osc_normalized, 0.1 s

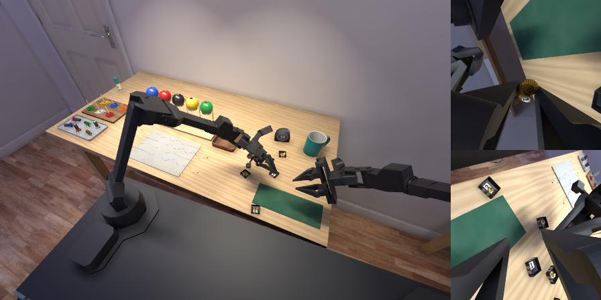R 319 -61 126, -3 83 -55, 32 53 78, 30. L 368 27 102, -15 -86 -48, 58 32 -75, 16. Camera -132 29 707, 64 25 -73, 36 -93 0

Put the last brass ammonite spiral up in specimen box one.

[-0.006, -0.003, 0.004, -0.063, -0.072, 0.041, 0.09, 0.027, 0.001, -0.006, 0.100, -0.009, 0.002, 0.59]
